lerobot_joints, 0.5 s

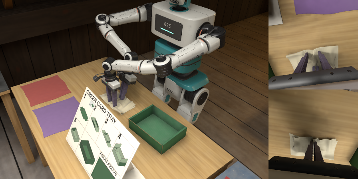R joints 85 25 -115 115 -124 71 -77, 406 -81 18, 28 -1 -96, 4 100 0, 5. L joints 74 -8 -96 57 -101 79 65, 476 -81 14, 0 0 -100, -3 -100 0, 44. Torso joints 394. Base. Camera 1053 871 920, -50 -64 -59, -79 62 0
{"right_j1.pos": 84.8, "right_j2.pos": 25.1, "right_j3.pos": -114.7, "right_j4.pos": 115.2, "right_j5.pos": -123.8, "right_j6.pos": 70.6, "right_j7.pos": -77.0, "right_grip.pos": 4, "left_j1.pos": 74.4, "left_j2.pos": -7.8, "left_j3.pos": -95.5, "left_j4.pos": 56.9, "left_j5.pos": -101.1, "left_j6.pos": 79.1, "left_j7.pos": 65.0, "left_grip.pos": 34, "t1.pos": 393.6, "forward.pos": 0.0, "left.pos": 0.0, "turn_left.pos": 0.0}

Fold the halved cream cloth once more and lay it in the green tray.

{"right_j1.pos": 84.8, "right_j2.pos": 25.1, "right_j3.pos": -114.7, "right_j4.pos": 115.1, "right_j5.pos": -123.7, "right_j6.pos": 70.5, "right_j7.pos": -77.1, "right_grip.pos": 3, "left_j1.pos": 74.0, "left_j2.pos": -8.0, "left_j3.pos": -95.6, "left_j4.pos": 55.9, "left_j5.pos": -100.9, "left_j6.pos": 79.0, "left_j7.pos": 64.1, "left_grip.pos": 21, "t1.pos": 393.2, "forward.pos": 0.0, "left.pos": -0.1, "turn_left.pos": 0.0}
